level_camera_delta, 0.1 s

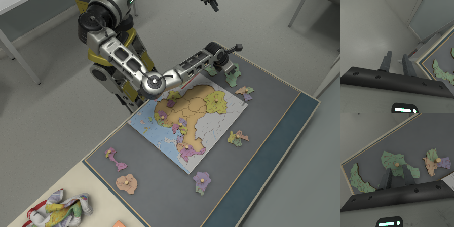R 276 853 736, 52 81 28, 48 -1 -88, 30. L 235 793 1107, 57 82 -3, -6 0 -100, 30. Base. Camera 917, -1 86 50, 100 1 0

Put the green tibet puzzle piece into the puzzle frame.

R515523508500500500500 L500500500 B500500500
